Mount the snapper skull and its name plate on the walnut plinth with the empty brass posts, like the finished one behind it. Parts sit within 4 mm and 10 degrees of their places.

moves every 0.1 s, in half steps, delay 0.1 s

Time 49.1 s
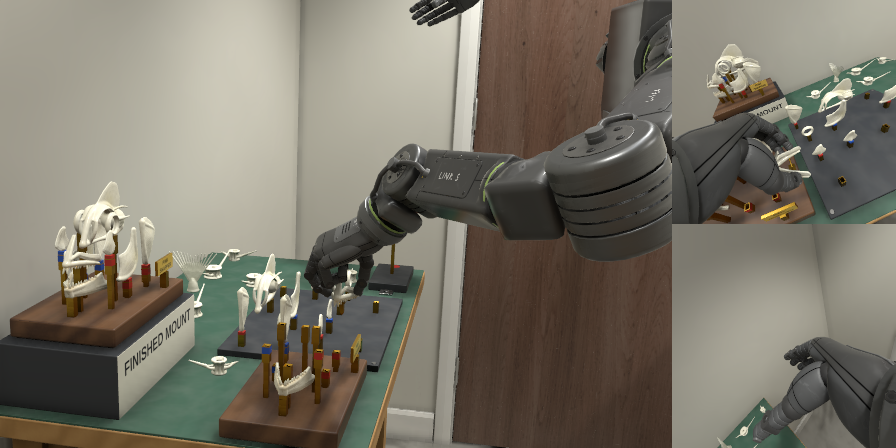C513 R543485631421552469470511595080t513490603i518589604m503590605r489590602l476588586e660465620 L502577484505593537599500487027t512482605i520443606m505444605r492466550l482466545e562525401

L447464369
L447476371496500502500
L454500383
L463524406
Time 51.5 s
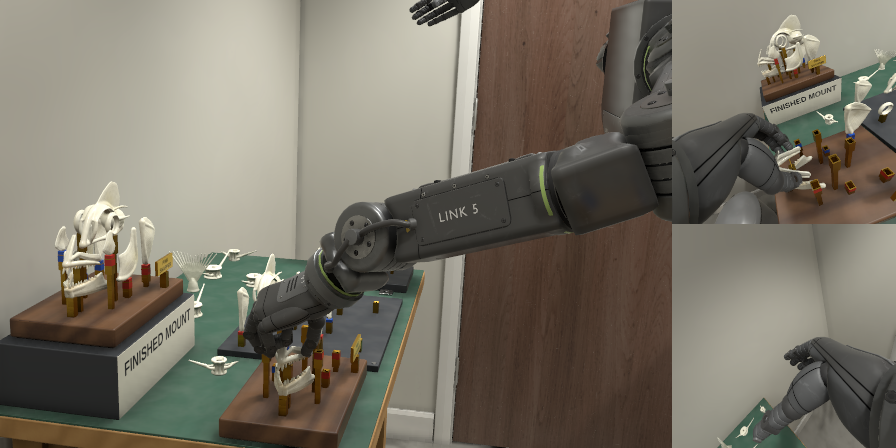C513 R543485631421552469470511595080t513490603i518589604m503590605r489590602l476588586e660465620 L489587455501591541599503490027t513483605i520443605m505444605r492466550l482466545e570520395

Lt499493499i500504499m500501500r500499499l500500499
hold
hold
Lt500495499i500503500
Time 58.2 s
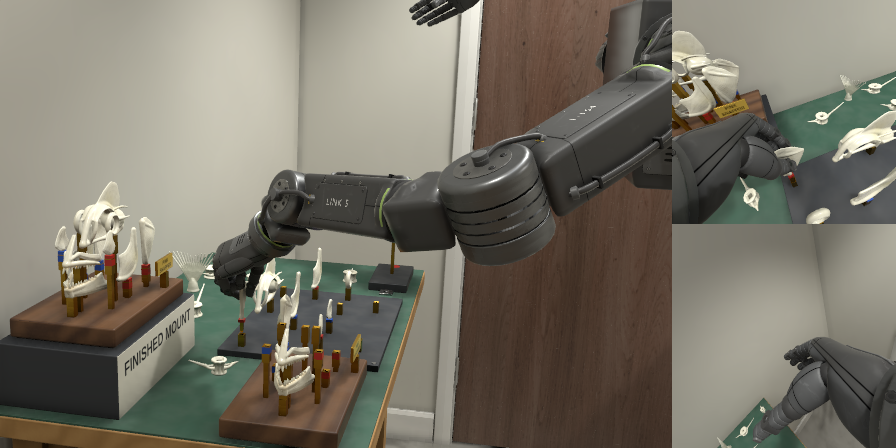C513 R543485631421552469470512595080t513490603i518589604m503590605r489590602l476588586e661465620 L472583510506589545599500486001t513467605i519452605m506454606r492466551l482467546e541537429

L559410449e526454425
L578426432r500499499l500499499e543452410
L592450421
L599470413
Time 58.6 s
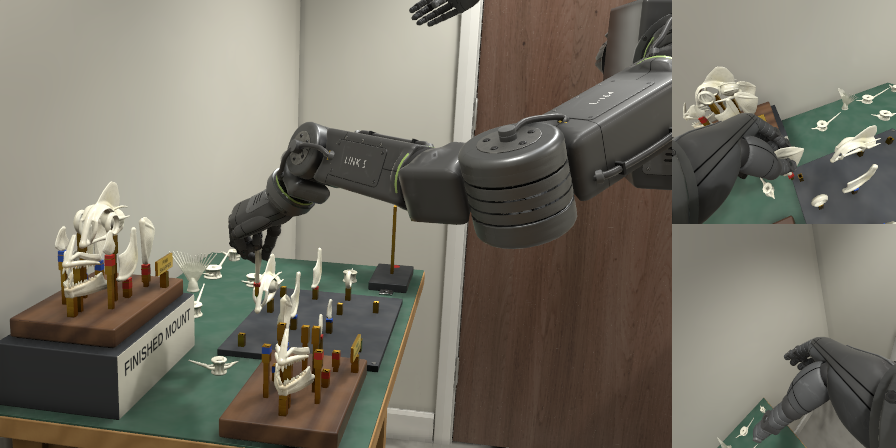C513 R543485631421552469470512595080t513490603i518589604m503590605r489590602l476588586e661465620 L481571503506589545599500486001t513467605i519452605m506454606r492466551l482466546e547530415

L601490413
L601508413
L590528425
L571546440
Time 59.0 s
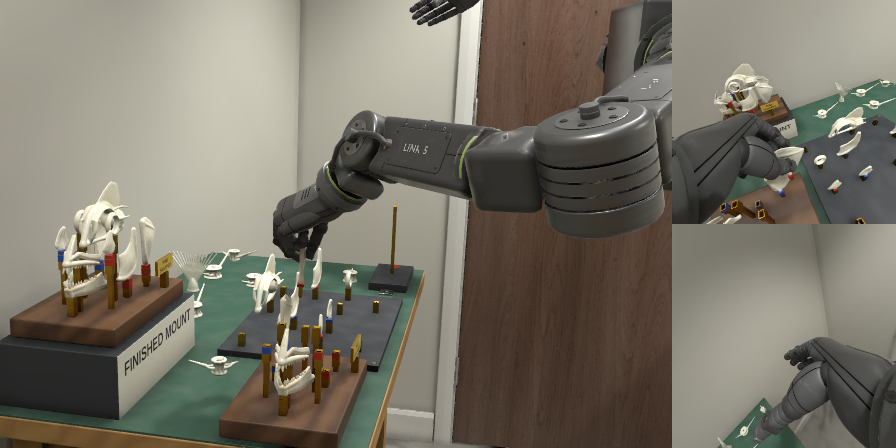C513 R543485631421552469470512595080t513490603i518589604m503590605r489590602l476588586e660465620 L498570487506589545599501486001t513467605i519452605m506454606r492465550l482466545e561524401

L548558461
L527556477
L513544491
hold
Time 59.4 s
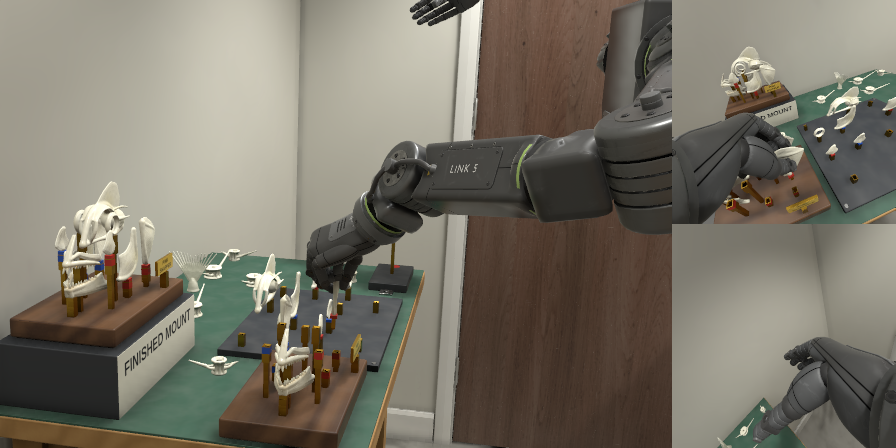C513 R543485631421552469470511595080t513490603i518589604m503590605r489590602l476588586e660465620 L504578482506589545599500486001t513467605i519452605m506454606r492465550l482466545e566524398

hold
hold
hold
hold
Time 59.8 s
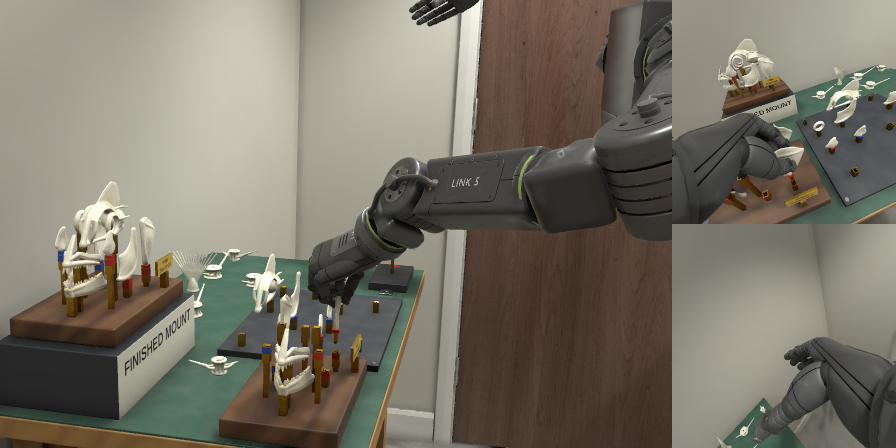C513 R543485631421552469470511595080t513490603i518589604m503590605r489590602l476588586e660465620 L505580482507589545599500485001t513467605i519452605m506454606r492465550l482466545e566524398

L502500500500502500500
L502504500498512500500
L504508500496524500500
L502512500496526500500
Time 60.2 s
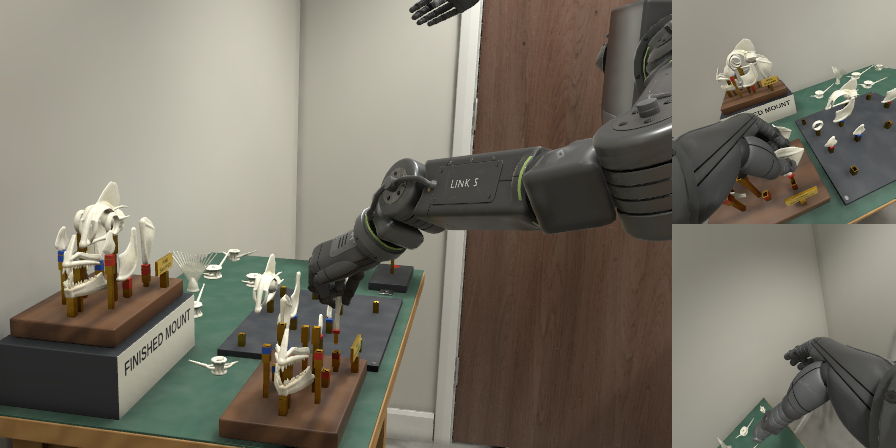C513 R543485631421552469470511595080t513490603i518589604m503590605r489590602l476588586e660465620 L505581482510590543598499478001t513467605i519452605m506454606r492465550l482466545e566524398

L502512500498520502500
L502514500
L502514500
L502514498500502500500
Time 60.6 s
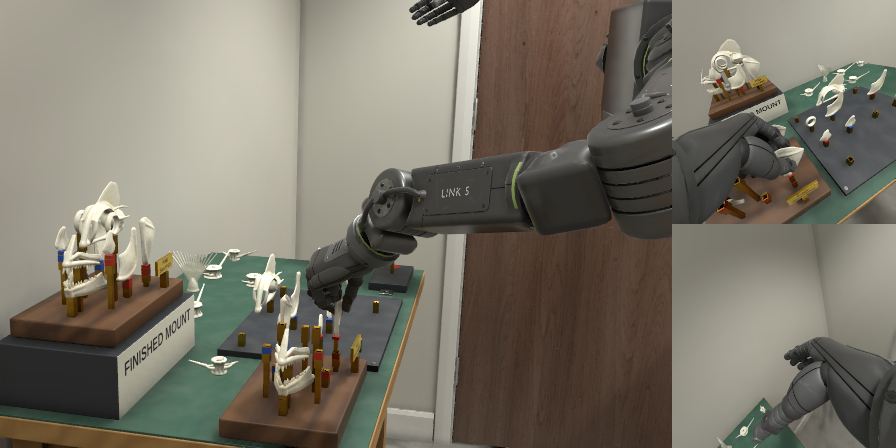C513 R543485631421552469470511595080t513490603i518589604m503590605r489590602l476588586e660465620 L505583482512590542596500472001t513467605i519452605m506454606r492465550l482466545e565524398

L502514498
L502514500
L502514500
L502510500
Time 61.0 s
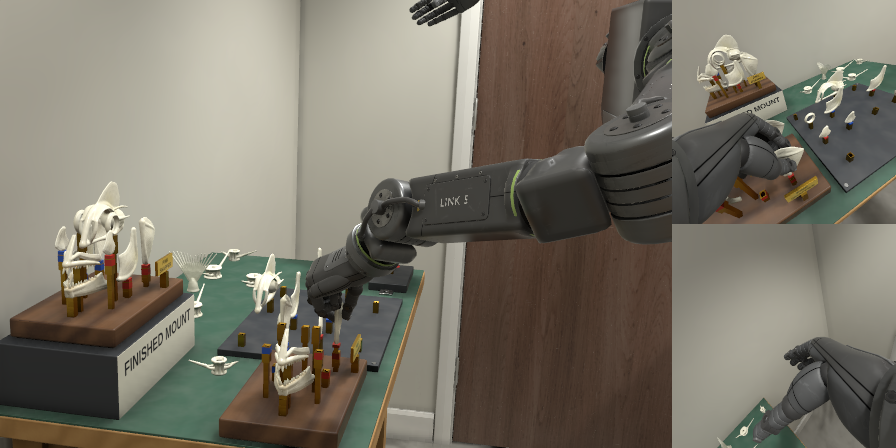C513 R543485631421552469470511595080t513490603i518589604m503590605r489590602l476588586e660465620 L505586482513590542596500471001t513467605i519452605m506454606r492465550l482466545e565526399

L502506498
hold
hold
hold
Lt501494498i500502500m499503499
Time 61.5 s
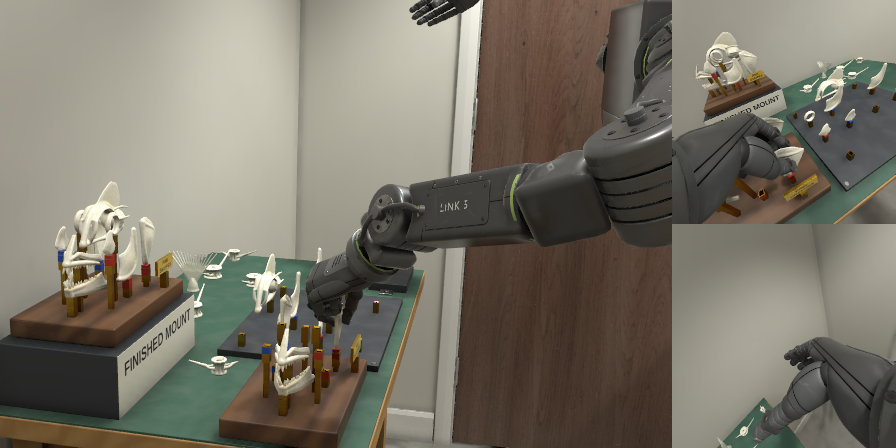C513 R543485631421552469470511595080t513490603i518589604m503590605r489590602l476588586e660465620 L505587482513590542596500471001t513467605i519452605m506454606r492465550l482466545e565526399

Lt500498500i500501500m500501500
L502498500t500501500i500499500m500499500
Lt500501500
Lt500502500i500498500m500498500
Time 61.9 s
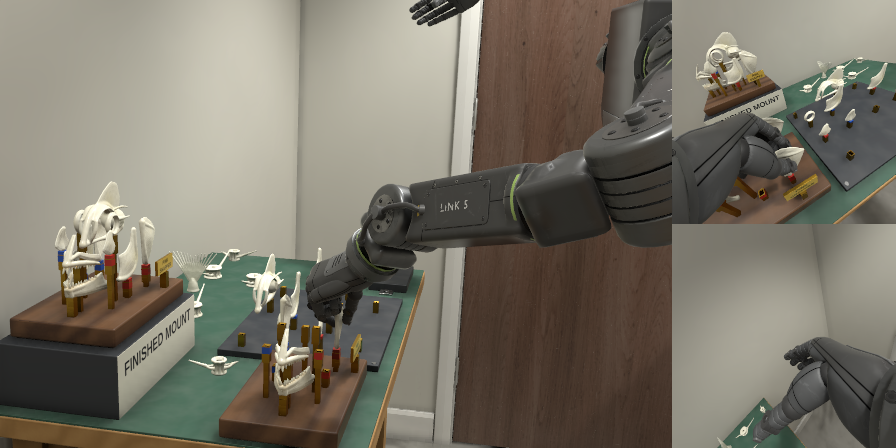C513 R543485631421552469470511595080t513490603i518589604m503590605r489590602l476588586e660465620 L505587482513590542596500471004t513468605i520451605m505453606r492465550l482466545e565526399

Lt500502500i500497500m500497500
Lt500507500i500494500m500494500r500500501l500500501
Lt500508499i500493500m500493499r500501502l500501502
Li500495500r500501504
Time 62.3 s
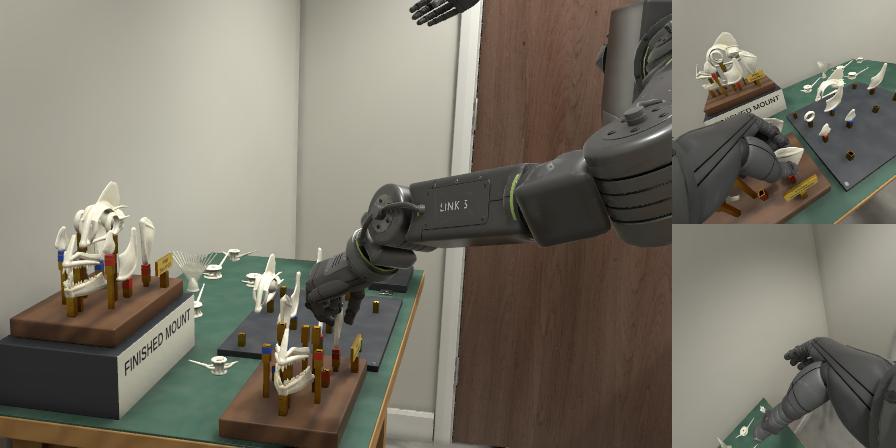C513 R543485631421552469470511595080t513490603i518589604m503590605r489590602l476588586e660465620 L505587482513590542596500471017t513475605i520444605m505447605r492466552l482466546e565526399

Lt500503499i500499500l501501502
Li500502500l501501502
L502496500i500502500r500500502
L500492500l500500502
L500476502
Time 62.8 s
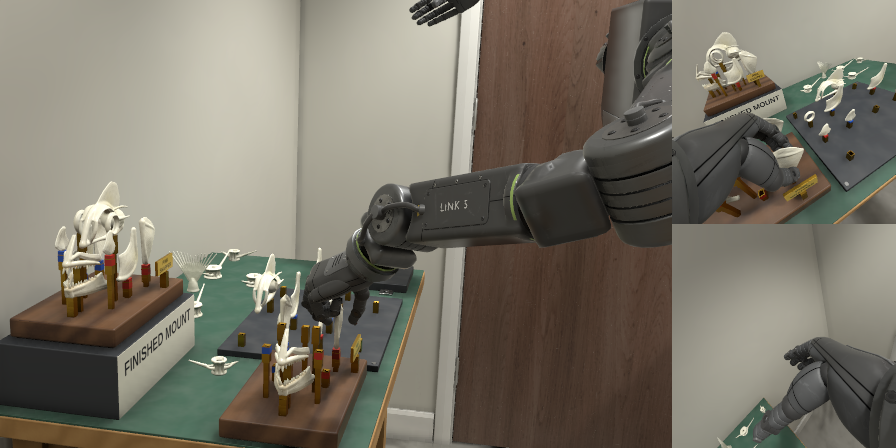C513 R543485631421552469470511595080t513490603i518589604m503590605r489590602l476588586e660465620 L505586482513590542596500471019t513476604i520445605m505445605r492467555l483468549e565526399

L500460506
L492448530
L483448559e461506526
L471460593500496500500
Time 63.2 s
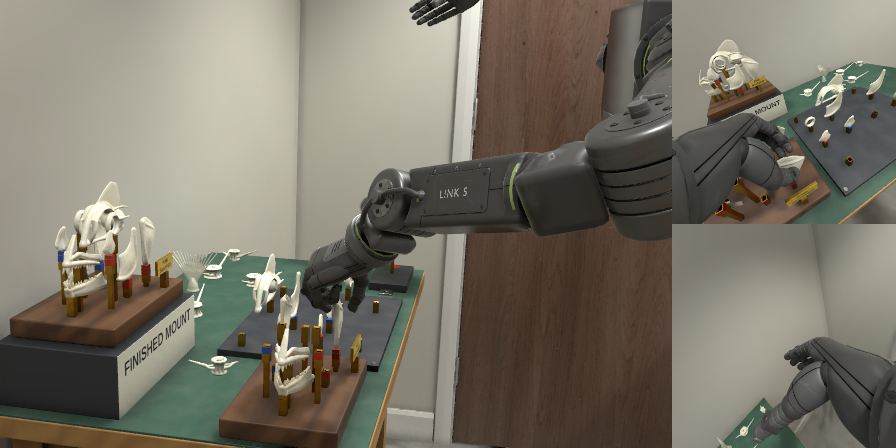C513 R543485631421552469470511595080t513490603i518589604m503590605r489590602l476588586e660465620 L504581484513590542596500471019t513476604i520445605m505445605r492466555l482467550e563525400

L462476614500494500500
L457492626500490500500
L457500632500490500500
L459506632500488502500
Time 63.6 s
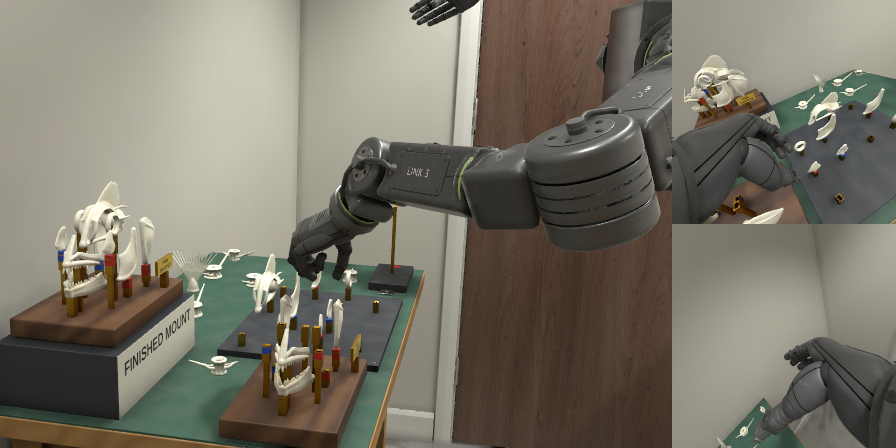C513 R543485631421552469471511595080t513490603i518589604m503590605r489590602l476588586e660465620 L498577503512590542597499475019t513476604i520445605m505445605r492466555l482467550e550533414

L461510628500490502500e435544617
L466518616502492502500e448536609
L471526599
L478534567
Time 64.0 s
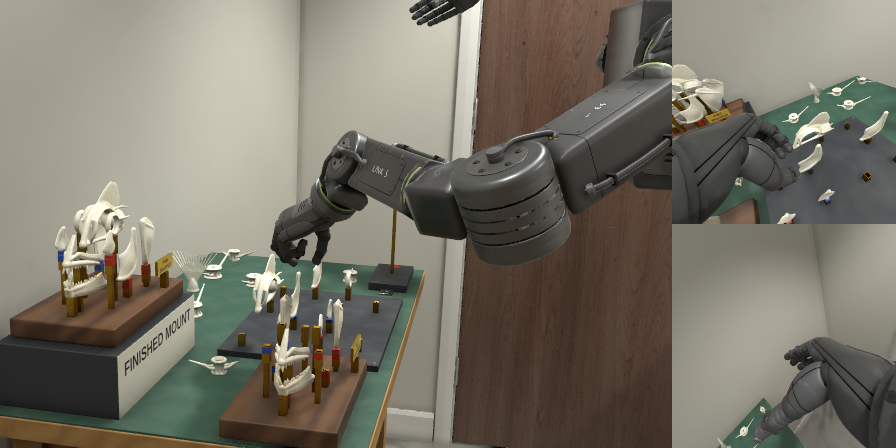C513 R543485632421552469471512595080t513490603i518589604m503590605r489590602l476588586e660465620 L490580525510590543598499480019t513476604i520445605m505445605r492466555l482467550e540540432

L488538537500498502500
L495530514
hold
hold
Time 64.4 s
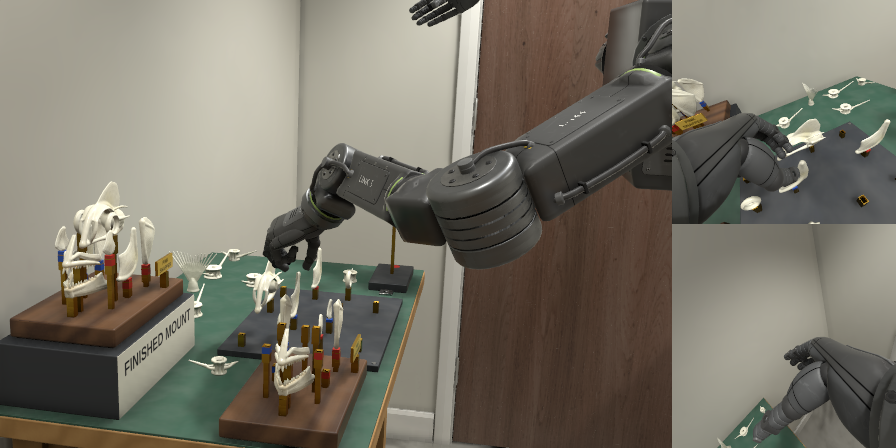C513 R543485632421552469470512595080t513490603i518589604m503590605r489590602l476588586e661465620 L488585530509590543598500481019t513476604i520445605m505445605r492466555l482467550e539543438

hold
hold
L504514506i500499500
L505528512
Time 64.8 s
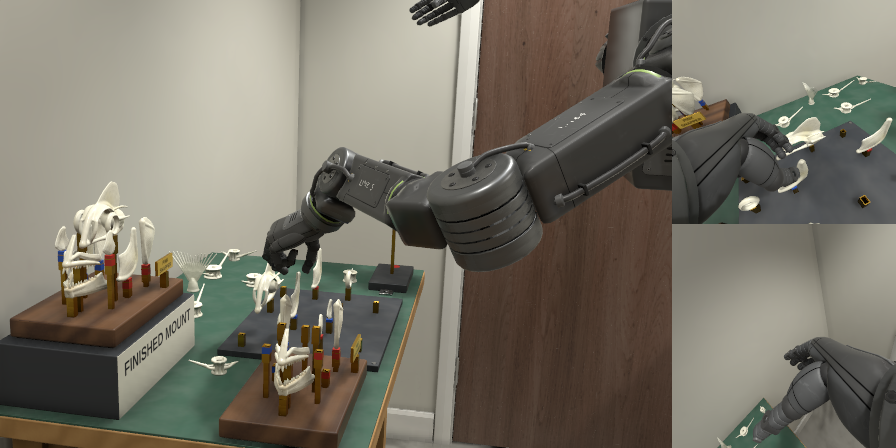C513 R543485632421552469470512595080t513490603i518589604m503590605r489590602l476588586e660465620 L488585531508590543598500481019t513476604i520445605m505445605r492466555l482467550e539543438

L507540516
L505538516
L505526512
hold
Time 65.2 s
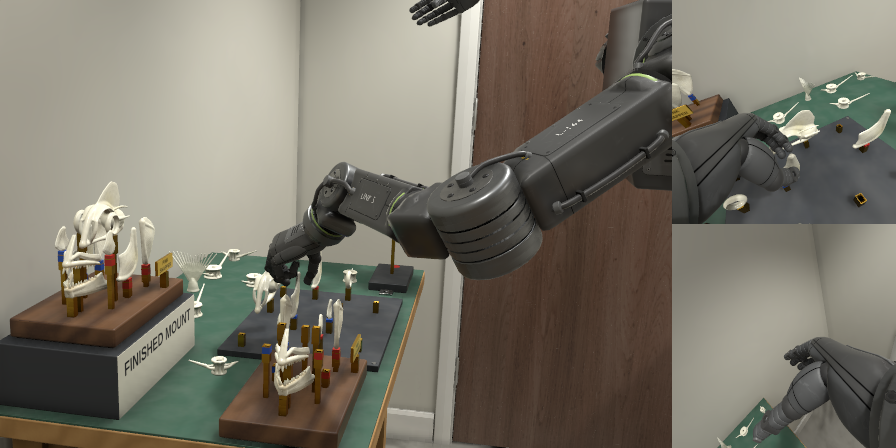C513 R543485632421552469470512595080t513490603i518589604m503590605r489590602l476588586e660465620 L489591534509590543598500480019t513476604i520444605m505445605r492466555l482467550e540546441

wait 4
L500498498
L500498496
hold
hold
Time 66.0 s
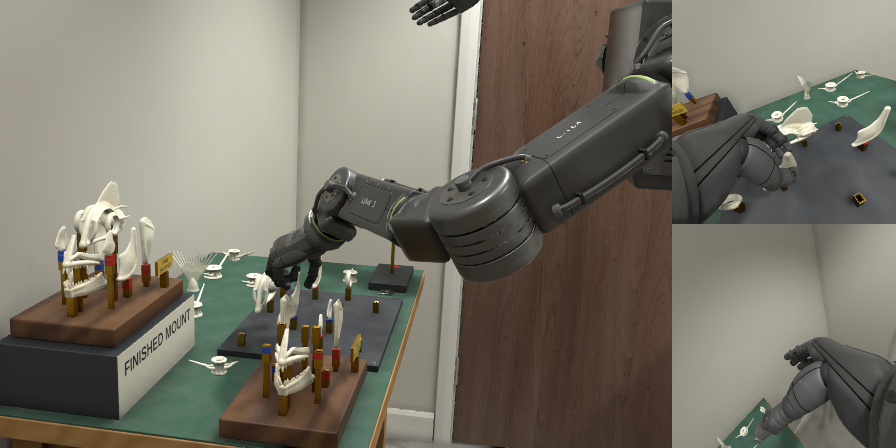C513 R543485632421552469470512595080t513490603i518589604m503590605r489590602l476588586e660465620 L489592534508590543598500481019t513476604i520444605m505445605r492466555l482467550e540547441

hold
Lt500498500i500502500m500502500
Lt500496500i500504500m500504500
Li500504500m500504500
Lt500496500i500504500m500504500
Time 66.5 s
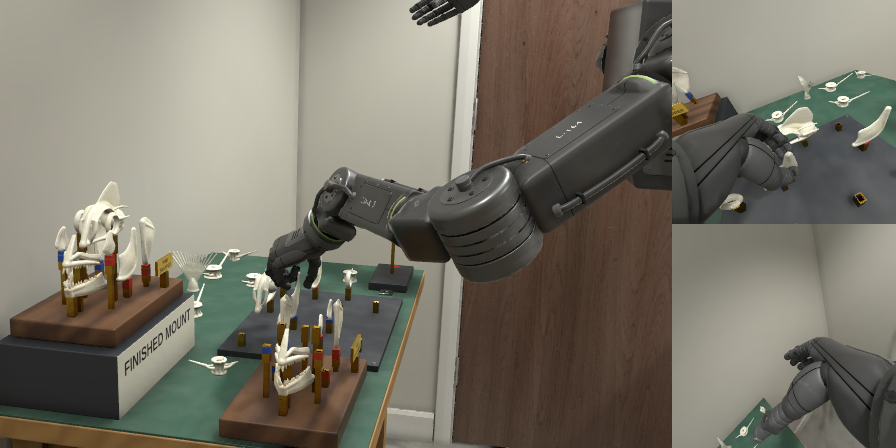C513 R543485632421552469470512595080t513490603i518589604m503590605r489590602l476588586e660465620 L489592533508590543598500481014t513474604i520447605m505447605r492466555l482467550e540547441

Lt500496500i500504500m500504500
Li500504500m500504500
Lt500496500i500505500m500505500
Lt500496500i500505500m500505500
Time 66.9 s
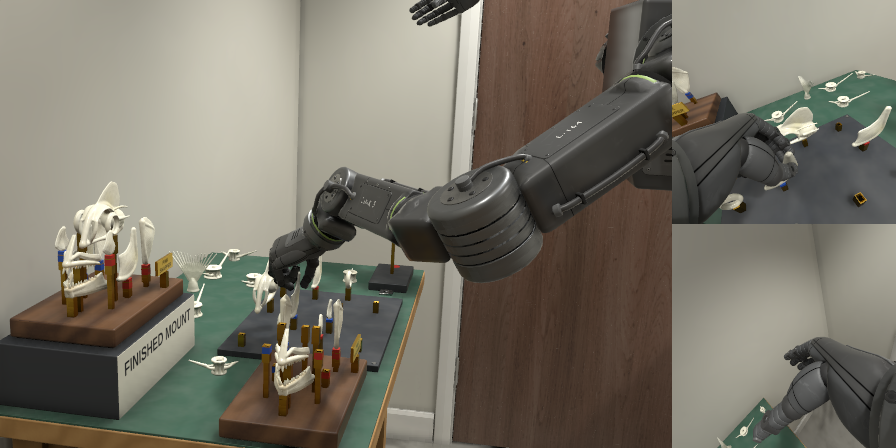C513 R543485632421552469470512595080t513490603i518589604m503590605r489590602l476588586e660465620 L489592533508590543598500481006t513470604i520451605m505452605r492466555l482467550e540546441

Li500505500m500503500
Lt500499500i500502500m500501500
Lt500494498i499502499m499503498r500500499l500500499
Lr500500497l500500498
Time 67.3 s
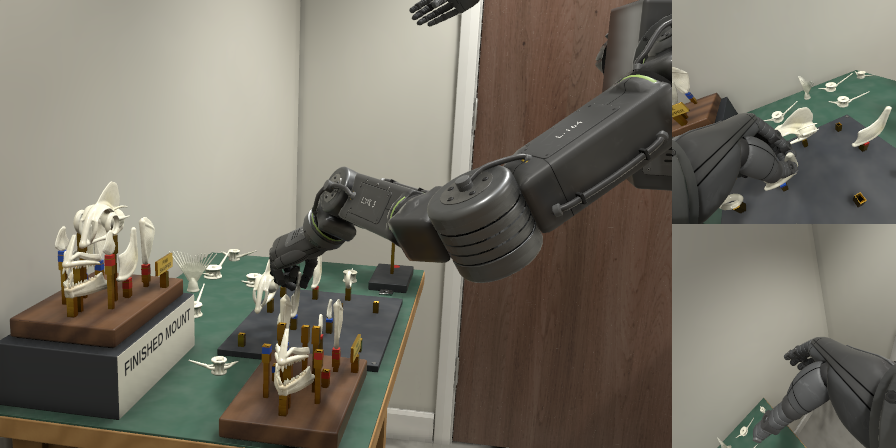C513 R543485632421552469470512595080t513490603i518589604m503590605r489590602l476588586e660465620 L489592534508590543598500481002t513469605i520455606m505454606r492466555l482467550e540546441

L502496498t500492498i499503499m500505498
L502478498l500500498
L502456496r500500498l501500498
L501428486r500500498e487466481
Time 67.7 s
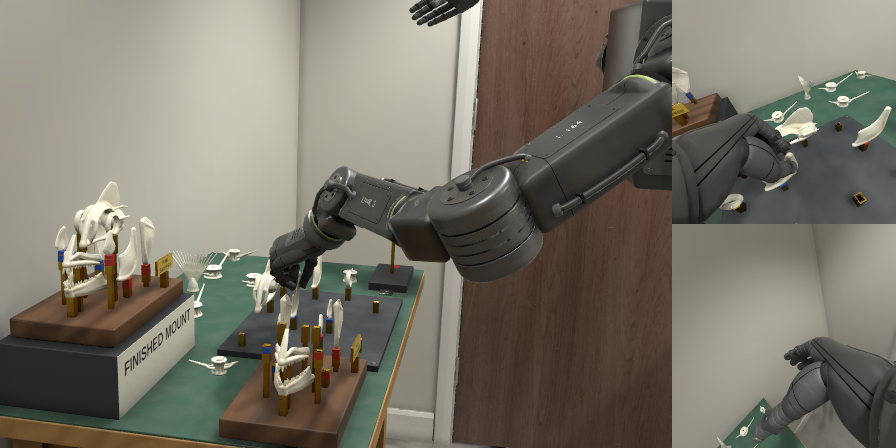C513 R543485632421552469470512595080t513490603i518589604m503590605r489590602l476588586e660465620 L489590533508590543598500481001t513469605i519455606m506454606r492466553l482467547e540546441

L498412470e488454465
L496412436502500500500e497448438
L493422401
L491434373502500498500r499499499l500499499
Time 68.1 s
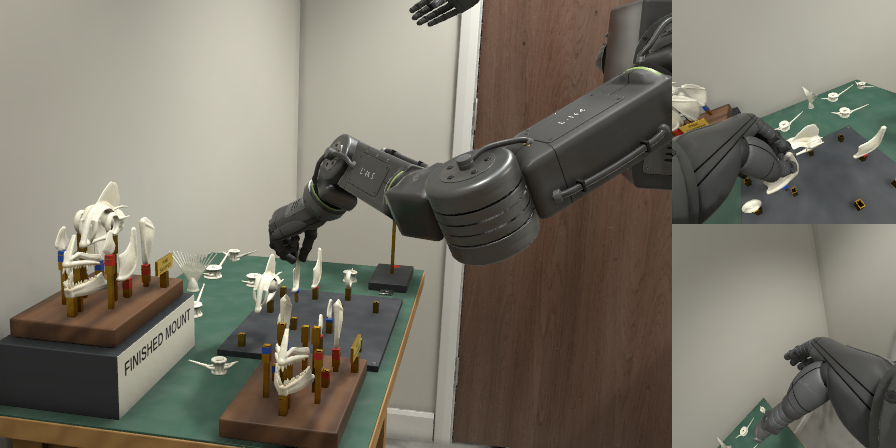C513 R543485632421552469470512595080t513490603i518589604m503590605r489590602l476588586e661465620 L488577528508590543598500481001t513469605i519455606m506455606r492467551l483467546e539538432

L490440361502500498500
L490444357502500498500
L488446357504500500500
L488450357
